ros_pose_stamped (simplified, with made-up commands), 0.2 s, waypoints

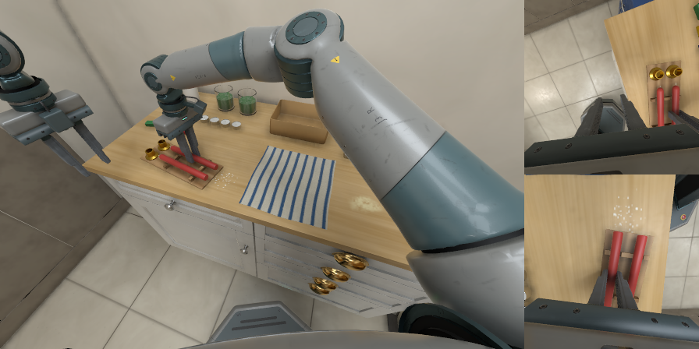R 621 178 167, 0 0 -100, -82 57 0, 19. L 515 389 256, -1 0 -100, 82 -57 0, 42. Base. Head -6 49. Camera 133 -5 608, 65 -7 -75, -10 -99 0
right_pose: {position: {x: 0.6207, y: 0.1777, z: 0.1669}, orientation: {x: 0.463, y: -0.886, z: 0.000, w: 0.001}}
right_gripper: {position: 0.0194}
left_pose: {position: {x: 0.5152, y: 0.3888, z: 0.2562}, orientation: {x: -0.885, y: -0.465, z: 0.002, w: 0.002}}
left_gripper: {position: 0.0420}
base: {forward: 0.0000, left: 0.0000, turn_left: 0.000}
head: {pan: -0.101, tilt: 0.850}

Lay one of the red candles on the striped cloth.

right_pose: {position: {x: 0.6205, y: 0.1757, z: 0.1749}, orientation: {x: 0.463, y: -0.886, z: 0.002, w: 0.002}}
right_gripper: {position: 0.0003}
left_pose: {position: {x: 0.5162, y: 0.3881, z: 0.2567}, orientation: {x: -0.887, y: -0.462, z: 0.001, w: 0.001}}
base: {forward: 0.0002, left: 0.0003, turn_left: 0.000}
